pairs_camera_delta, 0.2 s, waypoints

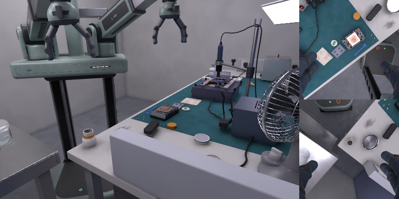R -252 -150 598, 9 94 32, 98 -14 13, 112, tips 0 -65 146, 12 64 147, -12 64 147. L 89 -262 813, 4 95 31, -98 11 -19, 113, tips 0 66 146, 12 -64 147, -12 -64 147. Camera 1174, -2 -95 -32

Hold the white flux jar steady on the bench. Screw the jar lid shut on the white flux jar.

R: position x=-11 y=+1 z=+1 rotation rx=+2.6 ry=+12.9 rz=-11.7 grip=-14 thumb thumb_x=+0 thumb_y=+7 thumb_z=-1 index index_x=+0 index_y=-10 index_z=-1 middle middle_x=+0 middle_y=-10 middle_z=-1 | L: position x=+0 y=+44 z=-16 rotation rx=-2.3 ry=-3.1 rz=-3.2 grip=-15 thumb thumb_x=+0 thumb_y=-7 thumb_z=+0 index index_x=+0 index_y=+11 index_z=+0 middle middle_x=+0 middle_y=+11 middle_z=+0
